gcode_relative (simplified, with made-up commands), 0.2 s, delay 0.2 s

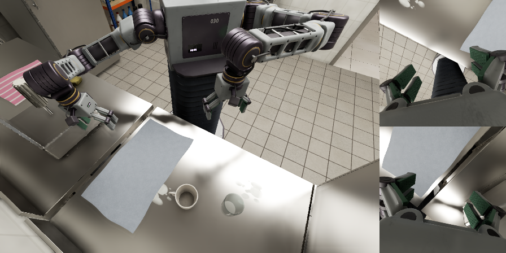R 404 -496 170, 3 20 -98, -35 -92 -20, 112. L 506 -47 249, 0 0 -100, 0 -100 0, 112. Camera 847 -264 705, -55 15 -82, 24 97 2

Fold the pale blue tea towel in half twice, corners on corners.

T1 G91 G1 X12.9 Y4.8 Z-7.4 A0.7 B0.4 C-1.3 S112.0
